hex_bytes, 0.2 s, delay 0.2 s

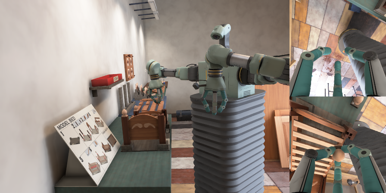R 66 299 1490, 6 100 -1, 97 -6 -23, 19, tips 0 -14 145, 16 9 145, -17 10 145. L 286 252 954, -4 100 4, -71 -6 71, 38, tips 0 28 147, 23 -13 147, -23 -13 146. Base. Camera 506, -1 17 98, 100 8 0

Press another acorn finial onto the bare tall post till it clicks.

5B392B7828287F39E3F808008008007FA80F7FF800800800800800800800800800BB0800800800800800800800800800800800800
